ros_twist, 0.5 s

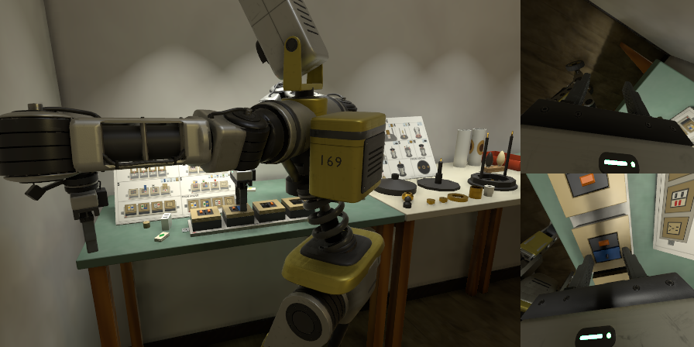R 304 -88 65, 1 1 -100, 78 -63 0, 52. L 380 350 102, 0 0 -100, 91 -42 0, 59. Base. Camera -320 678 429, 56 -79 -26, -82 -58 -2

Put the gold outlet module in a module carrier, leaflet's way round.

right_twist: {linear: {x: 0.004, y: -0.078, z: 0.031}, angular: {x: 0.00, y: 0.00, z: -0.16}}
right_gripper: {position: 0.052}
left_twist: {linear: {x: 0.000, y: 0.000, z: 0.000}, angular: {x: 0.00, y: 0.00, z: 0.00}}
left_gripper: {position: 0.059}
cmd_vel: {linear: {x: 0.000, y: 0.000}, angular: {z: 0.000}}
